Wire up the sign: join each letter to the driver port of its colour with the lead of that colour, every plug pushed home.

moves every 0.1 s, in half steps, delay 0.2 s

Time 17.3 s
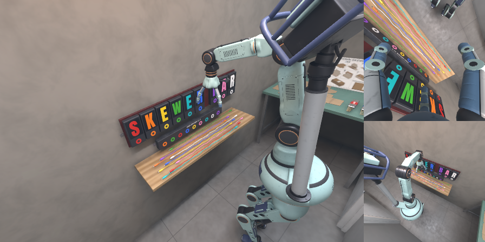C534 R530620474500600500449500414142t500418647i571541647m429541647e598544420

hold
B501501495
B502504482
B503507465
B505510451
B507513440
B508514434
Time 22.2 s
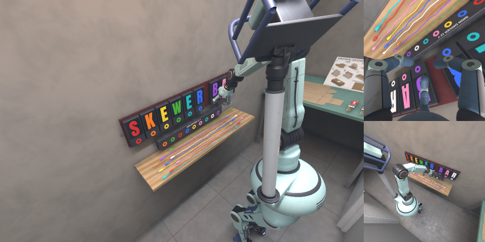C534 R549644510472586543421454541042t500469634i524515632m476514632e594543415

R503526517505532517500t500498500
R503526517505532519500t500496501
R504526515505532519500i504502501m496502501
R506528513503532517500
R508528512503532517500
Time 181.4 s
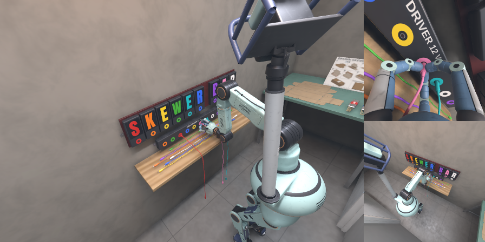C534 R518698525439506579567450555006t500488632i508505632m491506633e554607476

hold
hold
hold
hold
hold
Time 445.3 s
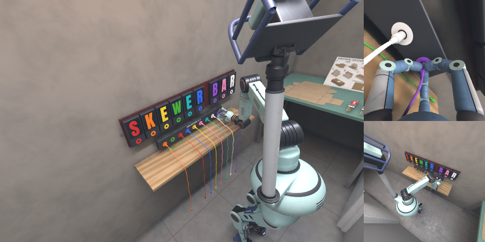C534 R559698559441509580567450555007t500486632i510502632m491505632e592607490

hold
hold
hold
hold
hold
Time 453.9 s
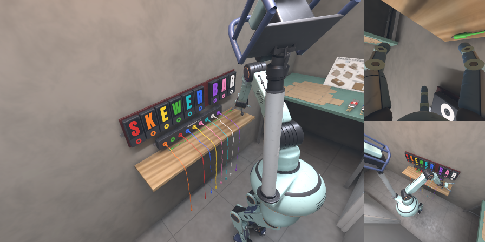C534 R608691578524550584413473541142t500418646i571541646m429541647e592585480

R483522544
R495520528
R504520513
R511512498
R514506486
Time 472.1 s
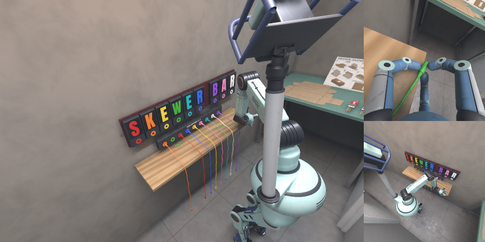C534 R628714550563547561562516423016t500483633i514508633m486508632e587601487

Rt500500499i500500499m504498500
Rt500501499i497498498m501499499
Rt500503498i495496496m503498497
Ri495497497
Rt500503498
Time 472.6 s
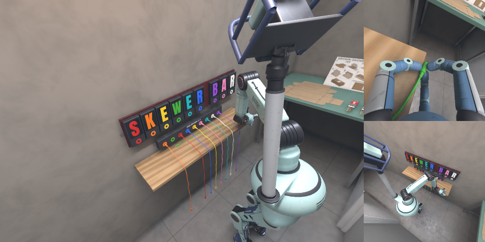C534 R628714549563547561562516423011t500485633i512507633m490506633e587601487

Rt500503498i495497496m503497498
Ri494496496
hold
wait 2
R500498500
R500494500
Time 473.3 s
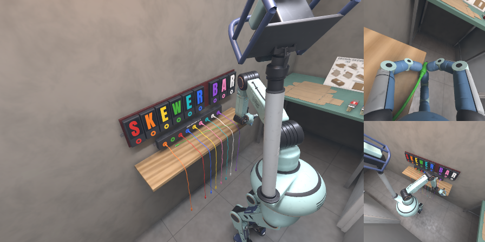C534 R629714549564547561562516423010t500486632i511507633m490506632e587601487

R500488500
R500484498t500502499i497498498m502498499
R500486498i498498499
R502492500m502498498
hold
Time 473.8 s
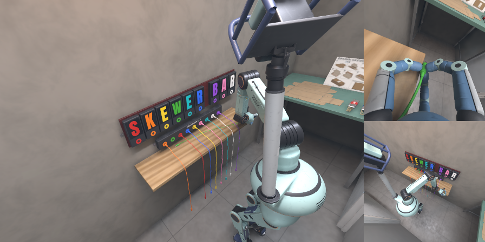C534 R628712549563547561562515423008t500486632i510506632m490506632e587599486

R500500500
hold
R500494500t500506496i494496495m507495495
R500486502500498500500t500511492i487492489m513491489
R497466508500496502500t500515489i483490484m518489484
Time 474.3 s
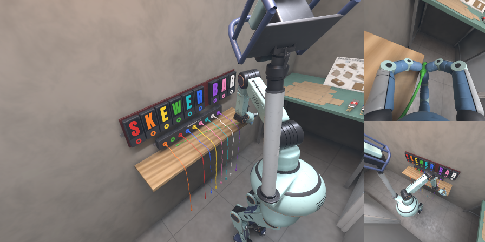C534 R629711549563547561562516423009t500486633i510506632m490506632e587598486

R491440515499494504500t500514490i483490484
R488420520499490504500
R486406526499486504500
R483400530499484504500
R481396531501484504500t500514490i482489483m518488483
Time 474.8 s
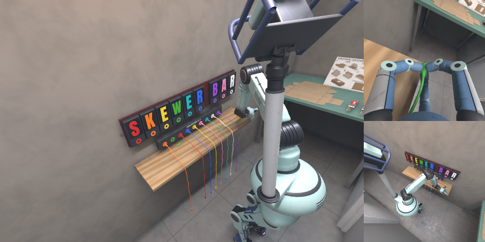C534 R627699552559549564566517427007t500488631i509505632m491506631e588587480

R483398532503484505500t500516488i479488480m520487480
R483398532504482503500t500518486i477486477m522486477
R483402530504482501500t500519484i477486475m523485475
R483400532504482499500
R483398532506482499500t500516487i480488480m520487480
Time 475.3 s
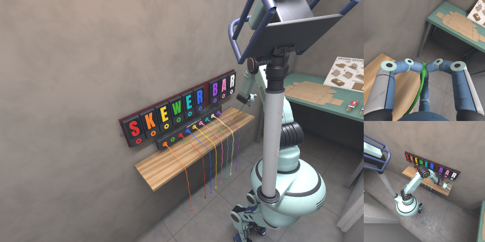C534 R622671561547549573576520438007t500488631i509505632m490506631e592568465

R485398528507484497500t500513490i483489484m517489484
R488396524509486495500
R492396521511488494500
R497398518513492494500
R498398514513494492500
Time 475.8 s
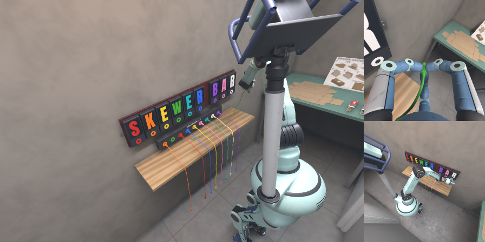C534 R617645569537545581584521450007t500488631i509505632m490505631e594557452

R500394514515496492500t500515488i481488481m519487481
R500394514515496492500t500517487i479487478m521486478
R500396514516496490500t500519485i477486475m523485475
R500398512516496490500
R500394514516496490500
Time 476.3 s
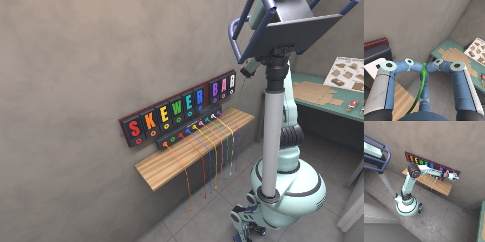C534 R616613574533530589589521460006t500488631i509505632m490505631e595551441

R500396514516496490500
R500396514516498490500t500518486i478486477m522486477
R500396514516498490500t500514489i482489483m518488482
R500398512516498490500t500513490i483489484m517488484
R500400512516498490500
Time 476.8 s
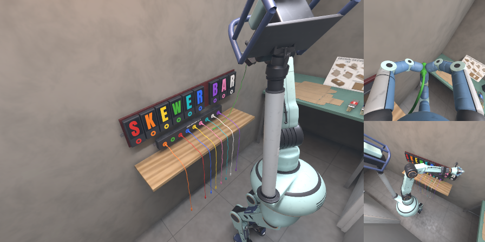C534 R616587577532516593592518465006t500488632i509505632m490505631e595548435

R500412512515498492500
R500432510511498494500t500514489i482489483m518488482
R499446508509500493500t500516487i480487480m520487479
R499454506509500495500t500518486i478486477m522486476
R499460504507500497500t500515489i481488482m519487481
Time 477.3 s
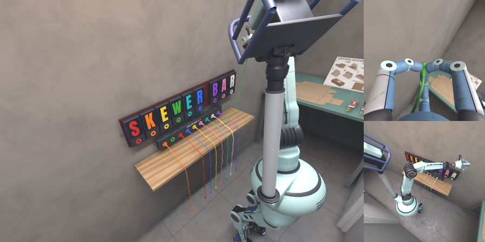C534 R616559581531500595594515469006t500488631i509505632m490505631e596548434

R499462504507500495500t500513491i484489485m517488484
R499462506507498495500t500513490
R501462506507498497500
R501460504507500497500
R499464504507500495500
